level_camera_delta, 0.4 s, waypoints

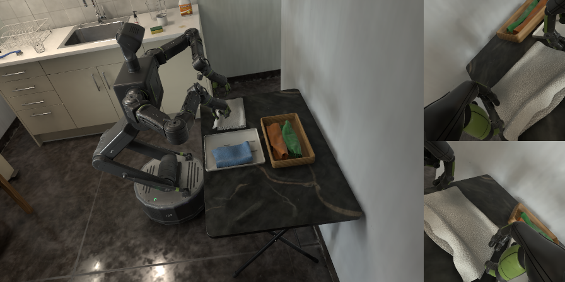R -90 956 1260, 1 100 1, 98 -1 20, 26, tips 15 27 124, 24 67 126, 6 67 125, -10 40 66, -22 39 59. L -82 958 1472, 0 100 1, -98 -1 18, 26, tips 15 -27 124, 23 -68 125, 6 -67 125, -10 -40 66, -21 -39 60. Base. Camera 1029, -10 66 74, 99 15 0

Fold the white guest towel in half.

R487486507508470497514t500493500i500507500m500507500r500499500l501500499 L516490491499532500570t500535499i500465500m500461500r500500499l500500500 B500500500
